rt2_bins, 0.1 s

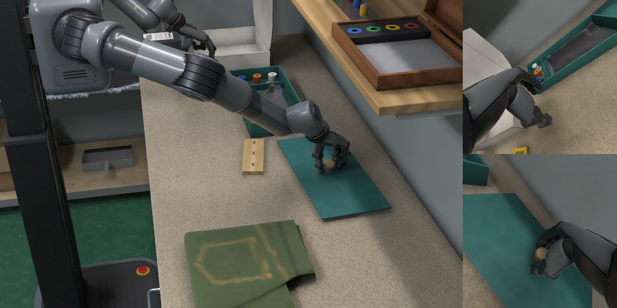R 689 -224 828, 0 -1 -100, 93 36 0, 36, tips 17 21 123, 26 73 124, 6 74 124, -13 41 67. L 419 355 930, 1 0 -100, -100 -4 -1, 60, tips 17 -9 124, 27 -85 125, 6 -85 125, -13 -40 67. Base. Camera 152 -1648 1805, 15 84 -53, 98 -20 -3

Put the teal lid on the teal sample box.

0 128 128 128 128 128 128 175 128 130 128 128 126 128 128 126 128 128 128 128 128 128 128 128 128 128 95 128 128 128 128 128 128 128 128 128 128 128 128 128 128 128
